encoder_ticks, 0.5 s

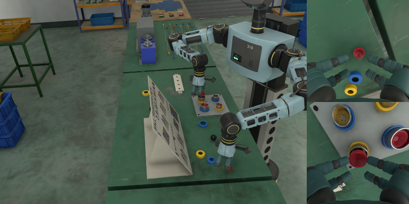R joints 72 49 -86 135 75 -92 46, 315 -122 45, 0 0 -100, 77 64 0, 31, tips 19 -23 109, 19 24 109, -19 21 108, -19 -21 109. L joints 90 54 -106 80 -87 74 58, 531 342 16, 0 0 -100, 85 53 0, 34, tips 19 25 109, 19 -25 109, -19 -25 109, -19 25 109. Torso joints 687. Base. Camera 1149 908 889, -38 -74 -56, -87 50 -6
2867,2600,1070,3585,2899,1002,2576,31,19,-23,109,19,24,109,-19,21,108,-19,-21,109,3074,2665,842,2962,1054,2896,2708,34,19,25,109,19,-25,109,-19,-25,109,-19,25,109,687,0,0,2048

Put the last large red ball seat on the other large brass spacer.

2853,2597,1057,3576,2875,1014,2572,27,19,-21,109,19,22,109,-19,21,108,-19,-21,108,3054,2652,839,2940,1051,2876,2700,23,19,20,109,19,-20,109,-19,-20,109,-19,20,109,687,0,0,2048
